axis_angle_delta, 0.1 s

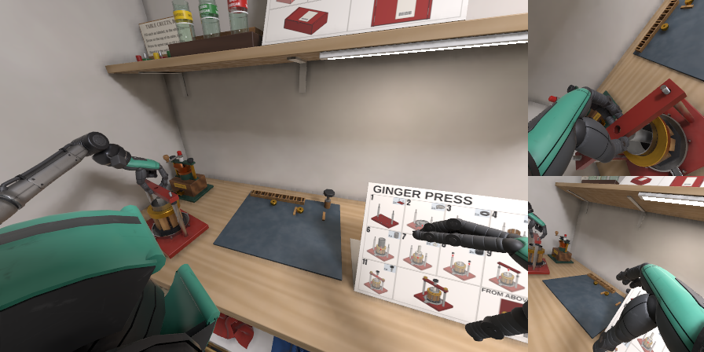R 375 2 271, -4 64 -77, 49 68 54, 96, tips 15 -12 123, 21 106 124, 4 106 125, -13 107 122, -28 104 102. L 181 727 206, -1 9 -100, -99 -16 -1, 24, tips 16 -27 124, 24 -66 125, 5 -66 125, -10 -43 56, -22 -42 51. Base. Head 46 26. Camera 98 67 527, 59 64 -48, 71 -70 -5

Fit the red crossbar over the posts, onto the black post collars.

right position: 0.0 -0.1 0.0; rotation: 1.00 -0.06 -0.02 0.1
left position: 0.0 -0.1 0.0; rotation: 0.83 0.56 -0.02 0.1; gripper: 1.1; thumb: 0.0 -0.3 -0.1; index: -0.1 0.1 -0.1; middle: 0.0 0.1 0.0; ring: 0.0 0.1 0.0; little: 0.0 0.0 0.0
base: 0.0 0.0 0.0
head: -0.1 -0.1
